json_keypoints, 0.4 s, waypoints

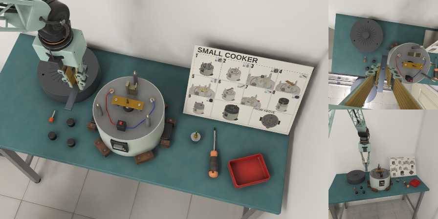R 717 -252 1045, 1 -2 -100, 0 -100 2, 21. Base. Camera 168 -679 2141, 43 10 -90, 24 -97 0
{"arm": {"points": [715.5, -249.4, 1165.4, 716.6, -231.1, 1045.0, 716.7, -271.9, 1045.8]}, "base": [0.0, 0.0, 0.000]}

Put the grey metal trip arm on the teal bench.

{"arm": {"points": [704.8, -108.6, 1124.5, 706.5, -98.4, 1004.5, 706.5, -118.4, 1004.5]}}
